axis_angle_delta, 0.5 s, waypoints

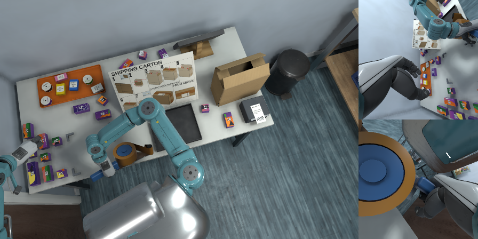R 368 -4 913, 19 15 -97, -95 29 -14, 0, tips 1 31 121, 16 36 72, 5 37 66. L 557 132 1189, 37 6 -93, -16 99 0, 48, tips 15 -16 124, 22 -78 126, 5 -79 125. Base. Camera 14 -148 2226, 22 -20 -96, -69 -72 -1

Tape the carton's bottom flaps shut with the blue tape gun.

right position: 0.0 0.0 2.3; rotation: -0.98 0.20 0.02 1.0; thumb: 0.0 0.2 0.0; index: 0.0 0.0 -0.1; middle: 0.0 0.2 -0.8
left position: 0.1 0.0 2.1; rotation: 1.00 -0.04 -0.02 0.1; gripper: 4.8; thumb: 0.0 0.0 0.0; index: 0.0 0.0 0.0
